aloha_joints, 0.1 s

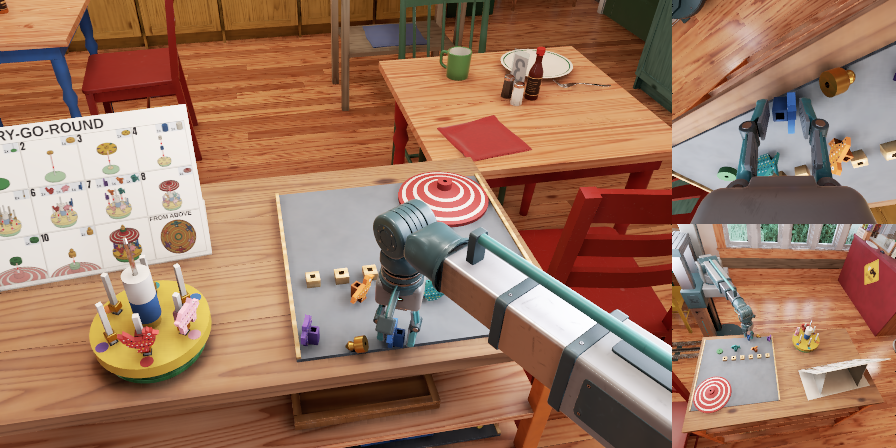R joints 64 88 76 77 0 -88 -127, 319 -550 883, 0 0 -100, 89 -45 0, 37. Torso joints 643. Base. Camera 526 73 1649, -13 -77 -63, -98 18 -1
[1.116, 1.535, 0.076, 0.077, -0.001, -1.535, -2.223, 0.38, 0.643, 0.000, 0.000, 0.000]

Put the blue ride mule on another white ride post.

[1.116, 1.533, 0.076, 0.077, -0.001, -1.534, -2.223, 0.14, 0.643, 0.000, 0.000, 0.000]
